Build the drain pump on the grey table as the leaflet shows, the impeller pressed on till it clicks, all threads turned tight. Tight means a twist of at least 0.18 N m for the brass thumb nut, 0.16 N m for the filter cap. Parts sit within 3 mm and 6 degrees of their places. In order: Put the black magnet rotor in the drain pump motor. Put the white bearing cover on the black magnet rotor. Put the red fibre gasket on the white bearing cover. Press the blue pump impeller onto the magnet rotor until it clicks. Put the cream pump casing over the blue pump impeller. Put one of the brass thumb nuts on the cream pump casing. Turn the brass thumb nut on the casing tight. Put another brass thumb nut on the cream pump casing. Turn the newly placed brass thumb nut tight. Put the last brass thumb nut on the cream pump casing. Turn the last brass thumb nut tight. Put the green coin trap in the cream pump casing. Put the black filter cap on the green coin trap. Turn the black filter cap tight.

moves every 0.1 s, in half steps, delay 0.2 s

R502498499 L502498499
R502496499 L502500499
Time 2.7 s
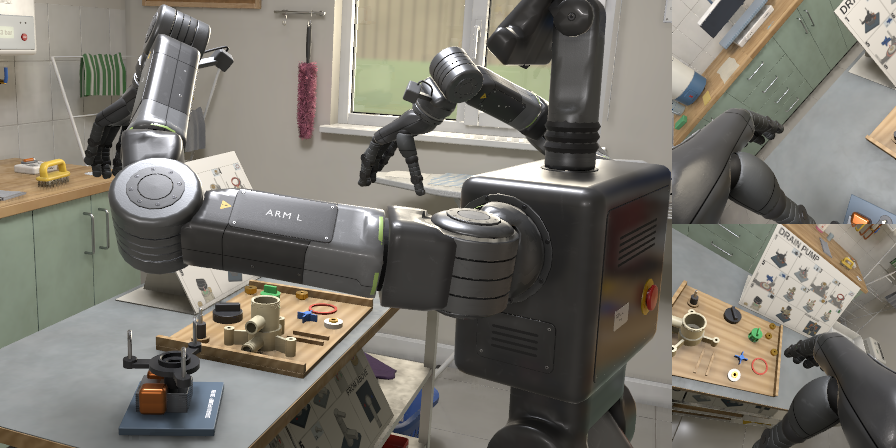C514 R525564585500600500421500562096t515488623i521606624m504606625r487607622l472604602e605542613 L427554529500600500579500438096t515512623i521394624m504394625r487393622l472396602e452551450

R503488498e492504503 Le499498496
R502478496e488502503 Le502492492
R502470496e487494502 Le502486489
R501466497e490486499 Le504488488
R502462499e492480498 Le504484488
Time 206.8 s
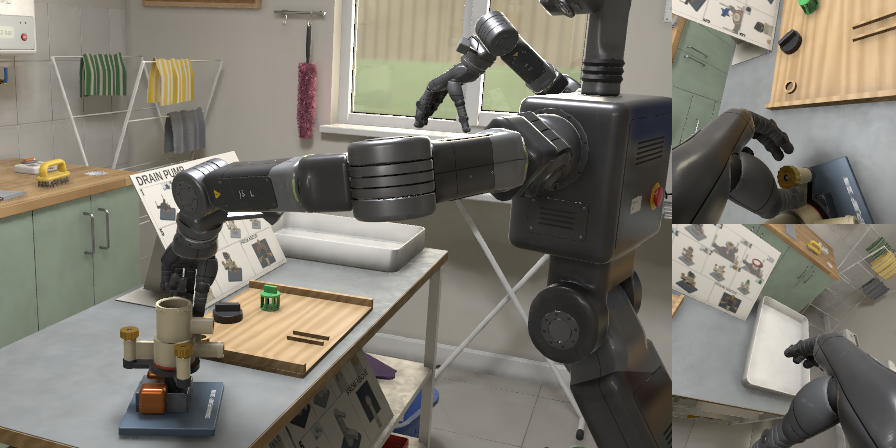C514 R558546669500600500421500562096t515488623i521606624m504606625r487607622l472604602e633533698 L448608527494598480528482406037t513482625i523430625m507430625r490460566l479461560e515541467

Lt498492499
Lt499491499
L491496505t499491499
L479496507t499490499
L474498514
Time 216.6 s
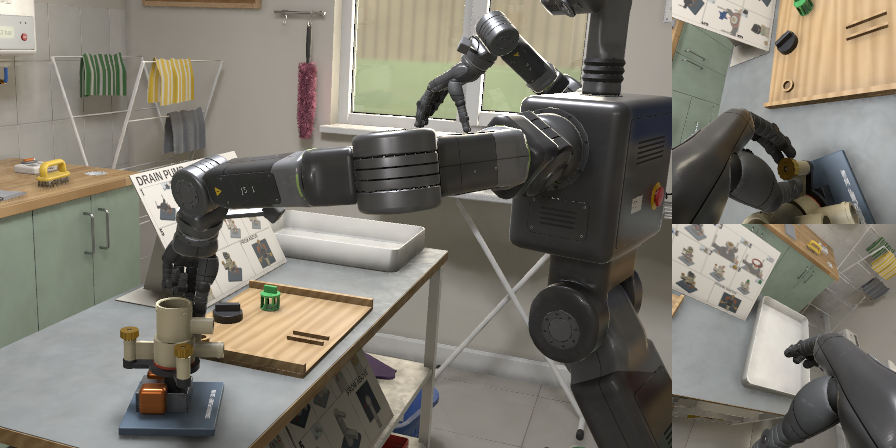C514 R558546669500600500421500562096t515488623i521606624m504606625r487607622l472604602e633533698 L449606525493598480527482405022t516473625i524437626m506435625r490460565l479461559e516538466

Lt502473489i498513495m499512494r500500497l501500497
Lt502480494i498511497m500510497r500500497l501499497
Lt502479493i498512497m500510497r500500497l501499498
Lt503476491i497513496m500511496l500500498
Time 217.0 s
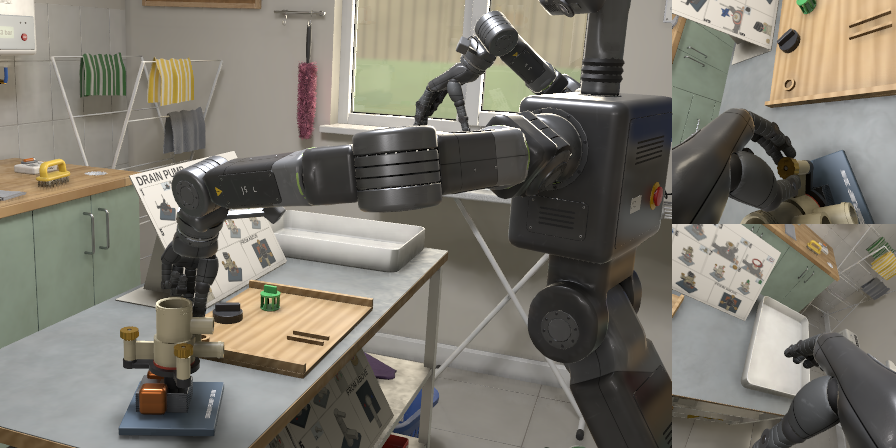C514 R558546669500600500421500562096t515488623i521606624m504606625r487607622l472604602e633533698 L449606525494598480527482405017t515470624i524437625m506437624r490460562l479461556e516538466

L502498502500506500500t502481494i498510497m499509497r500500497l500500498
L502498502497532493500l500500498
L500498502496558487500r500499497l500499498
L500498502494574485500t501479493i498511496m500509496l500499498
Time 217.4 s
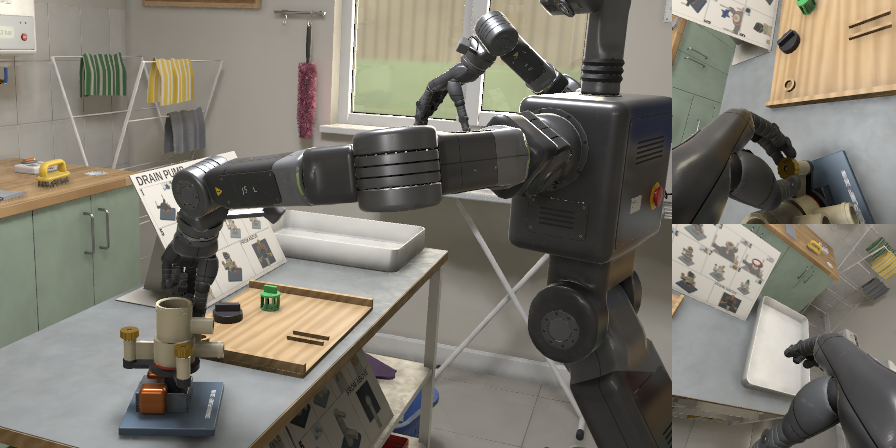C514 R558546669500600500421500562096t515488623i521606624m504606625r487607622l472604602e633533698 L449606525493598480524483404018t516470624i524438625m506438625r490460559l479460554e515540467

L502498502494576485500t499477492i498512496m501509496e456560550
L504498503492578483500t497475490i497513495m501510495r499499499l500499499
L504496503494572485500t497474489i497514495
L506496501496548489500t495474490r500498499
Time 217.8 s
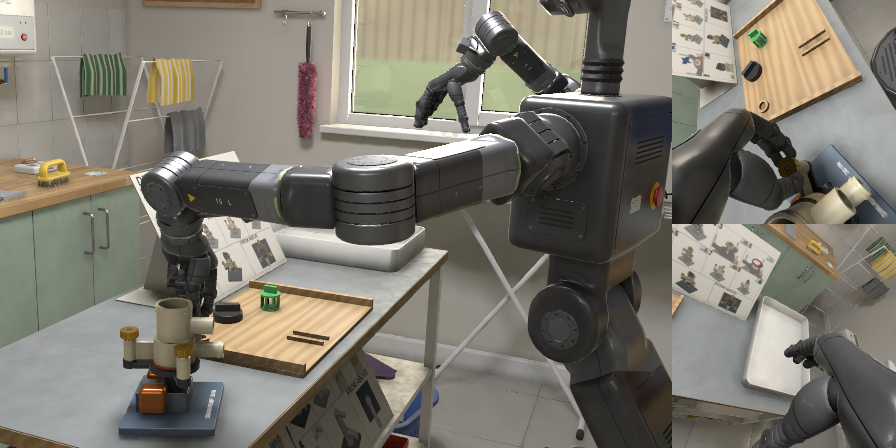C514 R558546669500600500421500562096t515488623i521606624m504606625r487607622l472604602e633533698 L448606525493598481473479406016t520469624i524438625m505439624r490459557l479459551e507552476

L506496501
Lt492474490
hold
Lt491473489
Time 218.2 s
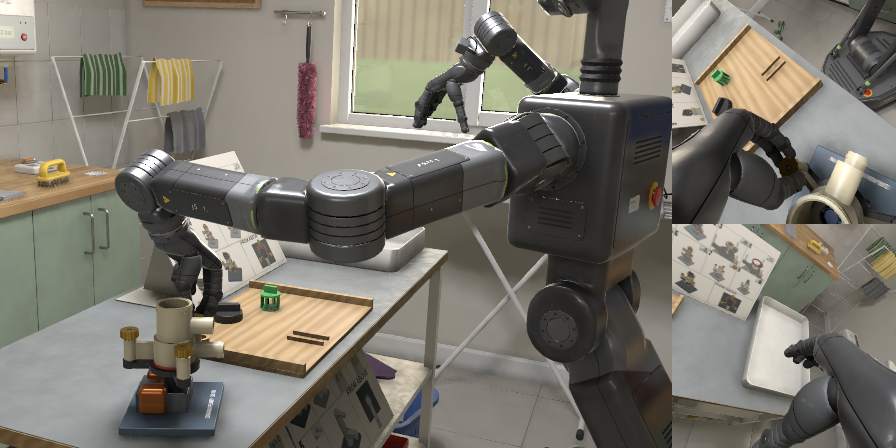C514 R557546669500600500421500562096t515488623i521606624m504606625r487607622l472604602e633533698 L448606525494598481447480417015t523469624i523438625m506440624r490457556l478458551e503556482

Lt495486496i499507498m500504499
Lt501500500i500499500m500501500
L504496499501474506500t500501500m500499500
L504498499504432515500t500501500i500498500m500498500
L502498498505398521500t499501500i500498500m500498500
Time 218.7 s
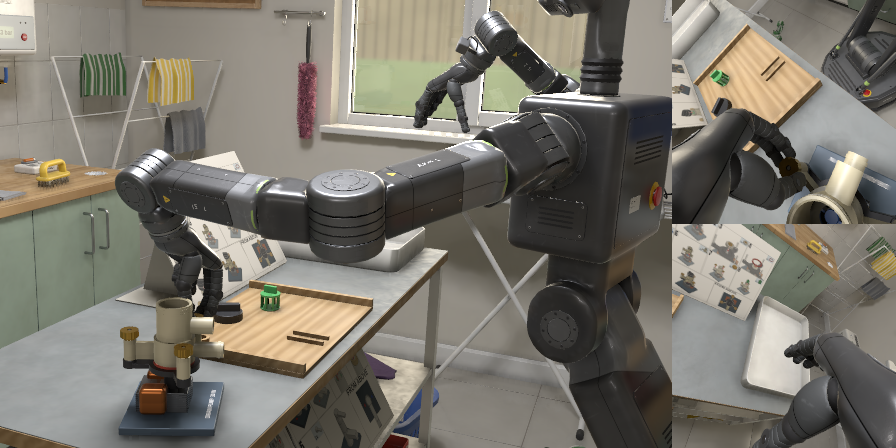C514 R558546669500600500421500562096t515488623i521606624m504606625r487607622l472604602e633533698 L449606525494598480452480415019t523472625i523437625m506439624r490457556l478458551e504555480

L502496498507388523500t500502500i500497500m500498500
L502496500507406519500t493490498i500505499m501502500r500503509l501502508
L504496503506448513500t495479493i499511497m500508497r500502507l501502506
L501498504t498470489i498516495m500514495r499501502l500501502
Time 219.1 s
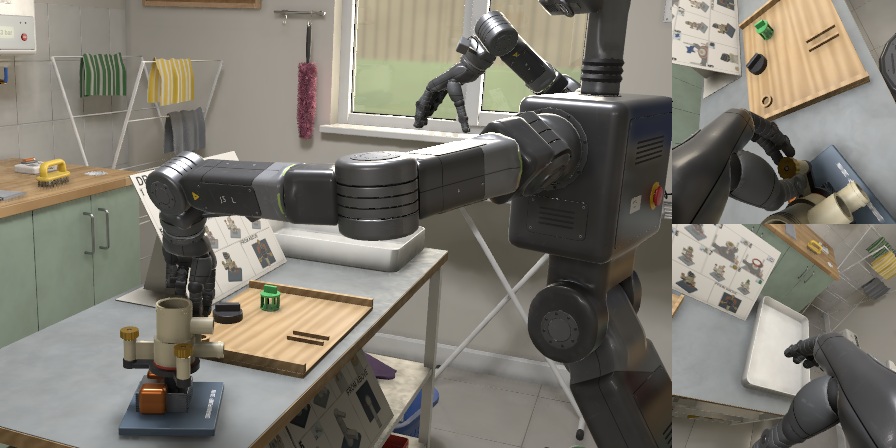C514 R558546669500600500421500562096t515488623i521606624m504606625r487607622l472604602e633533698 L449606525494598479513480403023t522473625i523434625m506436625r490457556l478459551e515540467

Lt500476491i498512496m499512495l500500498
Lt500480493i499508497m500510496
L500496502500500500500t501477492i498509497m499510496r500499497l501499498
Lt501474490i498510496m500512495l501499498
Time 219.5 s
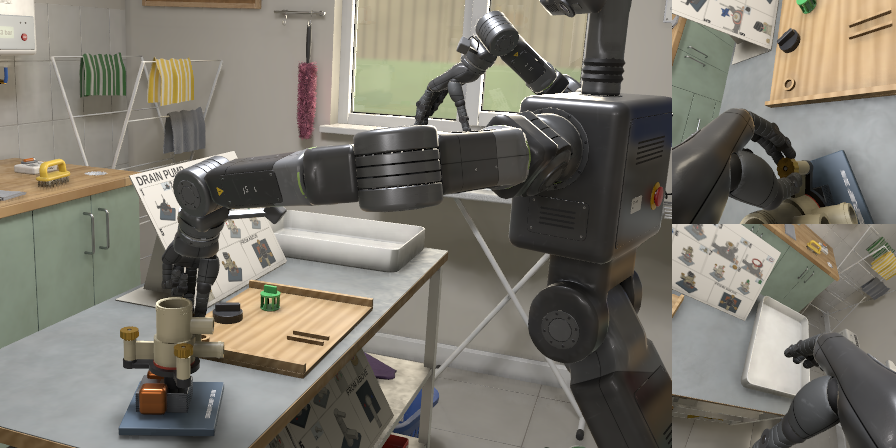C514 R558546669500600500421500562096t515488623i521606624m504606625r487607622l472604602e633533698 L449606525494598480527482405016t518469624i524438625m506437625r490459560l479460555e516538466

Lt501473489i498511496r500499497l500499498
Lr500499498l500499498
L498496502500504500500t502473489
L499496504498518498500
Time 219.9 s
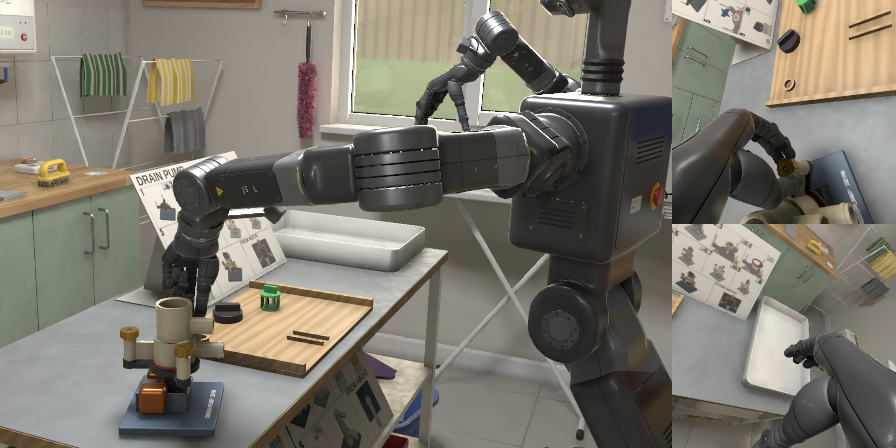C514 R558546669500600500421500562096t515488623i521606624m504606625r487607622l472604602e633533698 L449606525494598480527482405016t518468624i523438625m507437625r490458557l478459552e516538466

L499496504497534493500
L499496504497542491500
L500498502498546490500
L502496502498546490500
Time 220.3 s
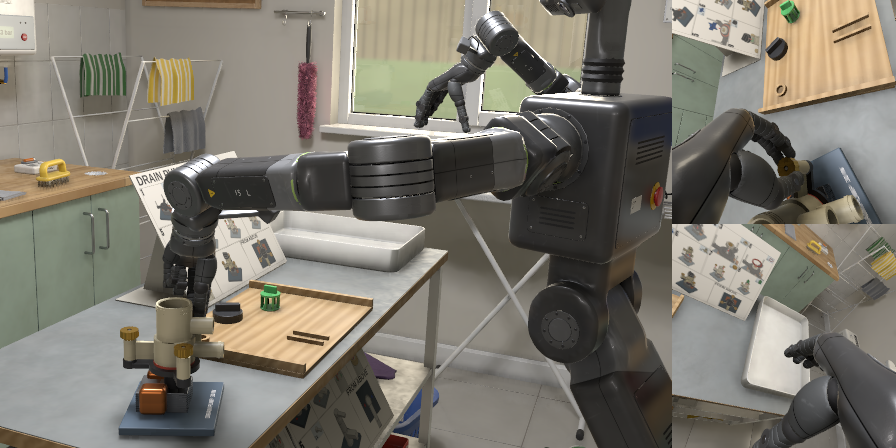C514 R558546669500600500421500562096t515488623i521606624m504606625r487607622l472604602e633533698 L449606525493598480508481402015t522468624i523438625m506438624r490458557l478458552e514543468

L504496503496546489500t495475490i498513496r500499499l500500499
L504496503495546491500e473534534
L504496503495548491500
L504496501495548491500t490476490i499514495m500507497
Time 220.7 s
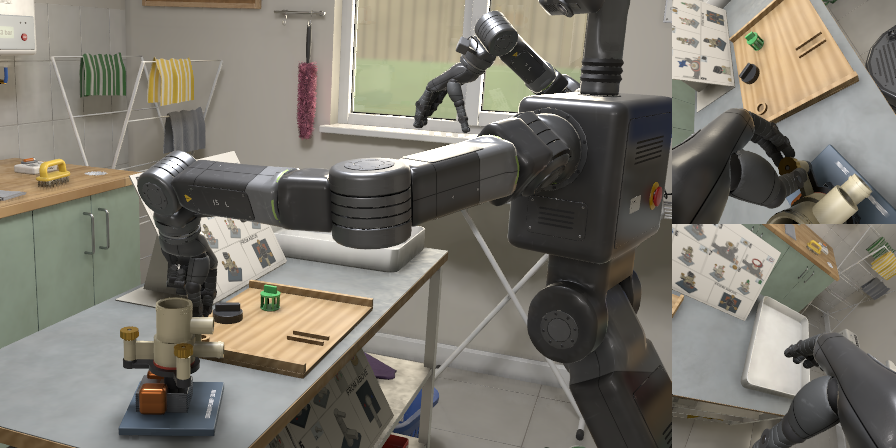C514 R557546669500600500421500562096t515488623i521606624m504606625r487607622l472604602e633533698 L448606525494598480475479405013t526467624i523437625m506440624r490457556l478458551e508551474

L504496501496544489500
L504496501497530493500t487477491
hold
Lt486477490
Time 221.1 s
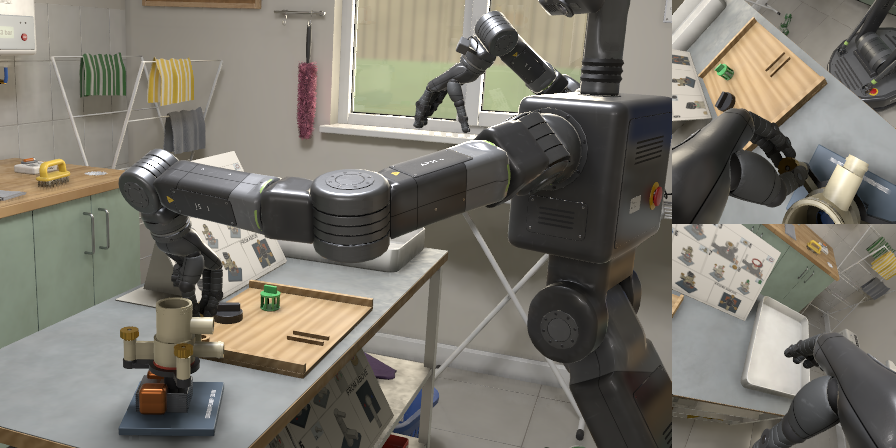C514 R558546669500600500421500562096t515488623i521606624m504606625r487607622l472604602e633533698 L449606525494598480449480417011t528465623i524439624m505441623r490457556l478458551e504556481

hold
Lt484477490i498511496
hold
hold
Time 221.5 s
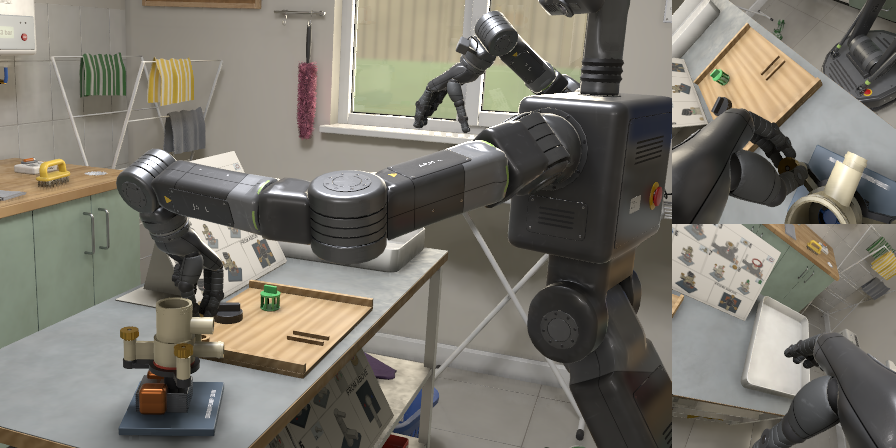C514 R558546669500600500421500562096t515488623i521606624m504606625r487607622l472604602e633533698 L449606525493598480448480417011t528465623i524439624m505440623r490457556l478458551e503556481

L504494501t483477490m501508497
hold
Lt482477490
hold
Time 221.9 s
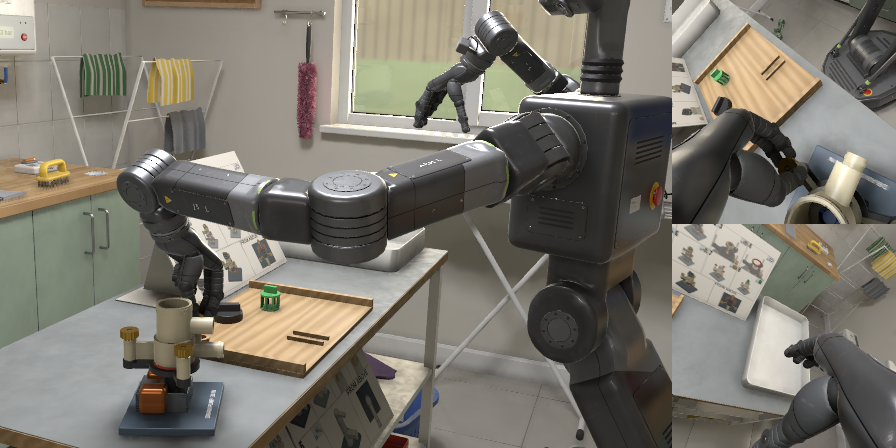C514 R558546669500600500421500562096t515488623i521606624m504606625r487607622l472604602e633533698 L449606525493598480448480417011t527465623i524439625m505440624r490457556l478458551e504556481

L504496501t481477489
L504496501
L504496501498500500500t490487495i499506498m501505498
L504496501500492502500t500498500i500501500m500501500
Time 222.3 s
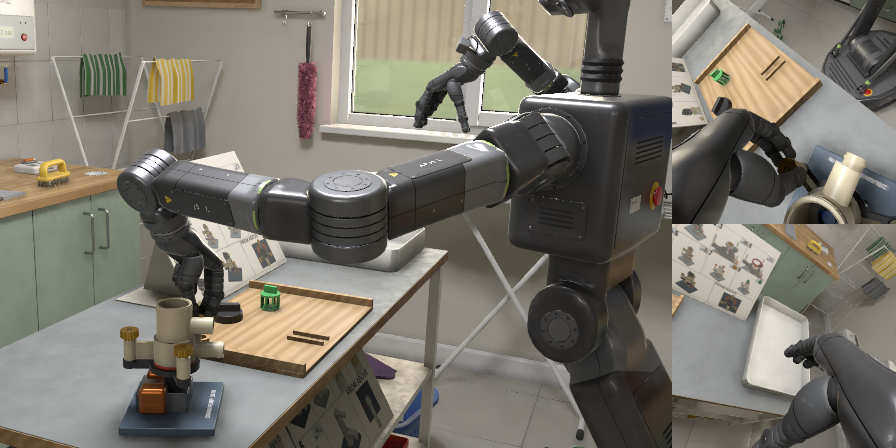C514 R558546669500600500421500562096t515488623i521606624m504606625r487607622l472604602e633533698 L449606525493598480448480417012t525466624i524439624m505439624r490457556l478458551e504556481

L504496501500488502500t501500500i500499500m500499500
L504496501500488502500t500501500i500498500
L504492501500492502500i500497500m500498500
L504486503t500502499i500497500m500497500
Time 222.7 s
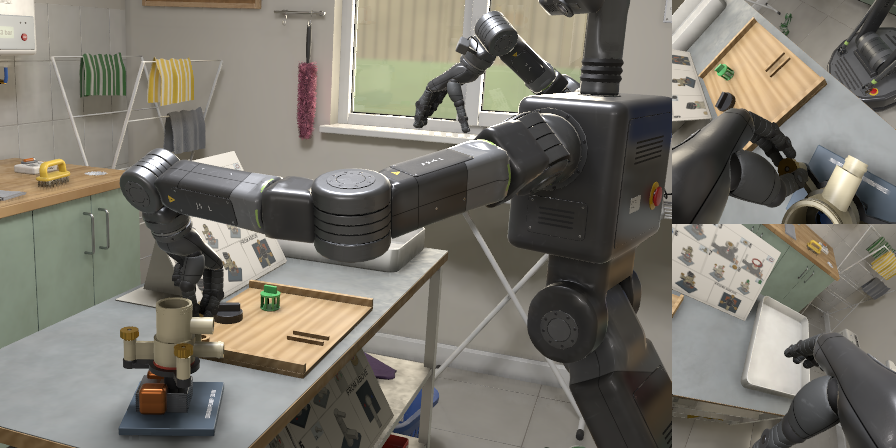C514 R558546669500600500421500562096t515488623i521606624m504606625r487607622l472604602e633533698 L449606525494598480454479413016t527468624i524437625m505438624r490457556l478458551e505555479

L503476505500498500500t496507500i500495500m500493500r500501502l500501501
L503468507t492507501m501494501r500502506l501502505
L503464507t491505501i500497501m501497501r500501504l500501504
L505466507r500503504l501501506
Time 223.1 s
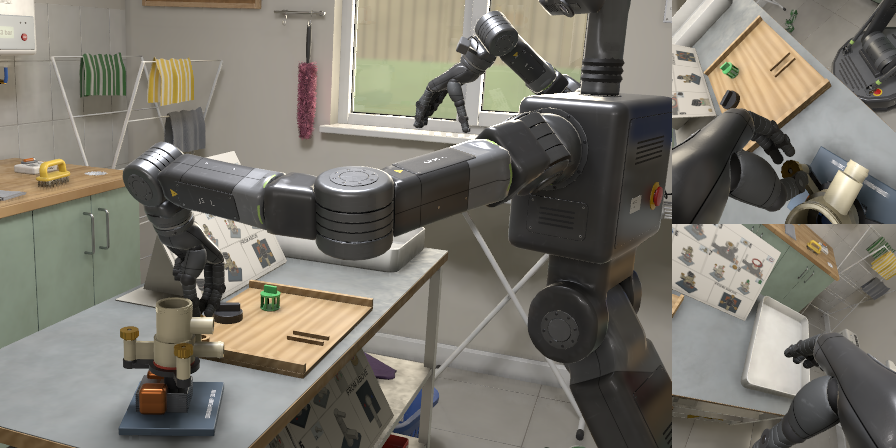C514 R558546669500600500421500562096t515488623i521606624m504606625r487607622l472604602e633533698 L449602526494598480457479412027t523474624i524433625m505431624r490458558l478460552e505554479

L503474507t496500500r500502504
L504486503t498500500l501501504
Ll500500502
Lr500500502
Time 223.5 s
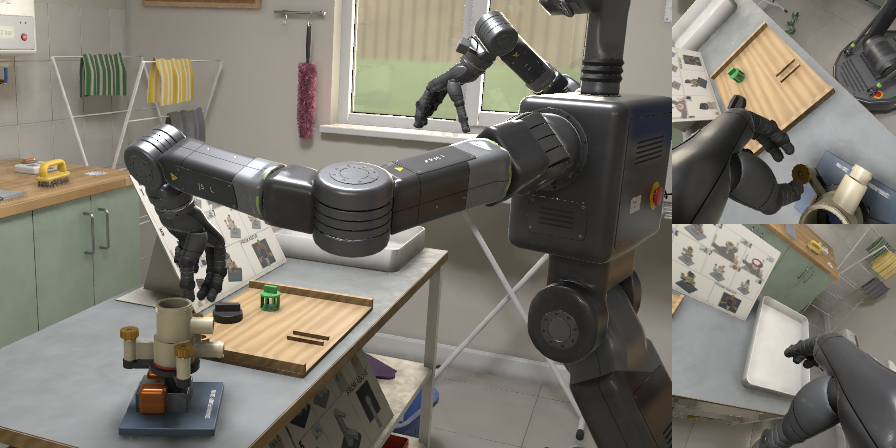C514 R558546669500600500421500562096t515488623i521606624m504606625r487607622l472604602e633533698 L450598527494598480456479412029t516475625i524431626m506431625r490461564l479461558e504553479

hold
Lr500499501
Lr500499501
L502498502
hold
L500498502
hold
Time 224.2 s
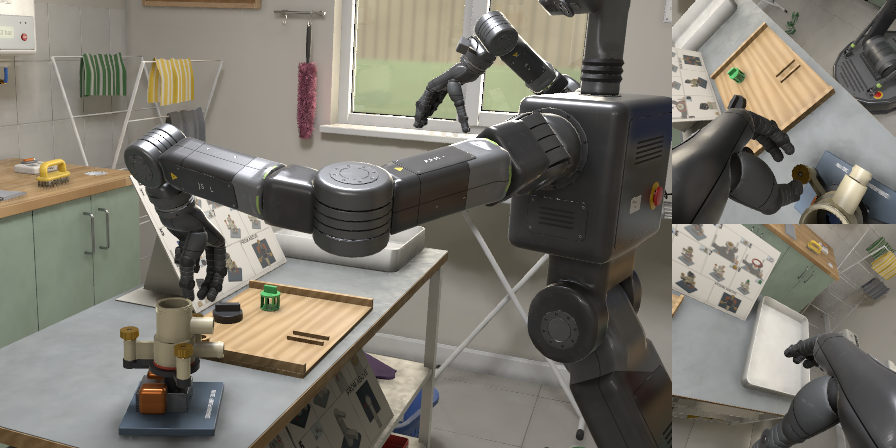C514 R558546669500600500421500562096t515488623i521606624m504606625r487607622l472604602e633533698 L450598527494598480456479412029t516476625i524431626m506431625r490460566l479461559e504553479

hold
hold
L506496513
L508496526
L512500544
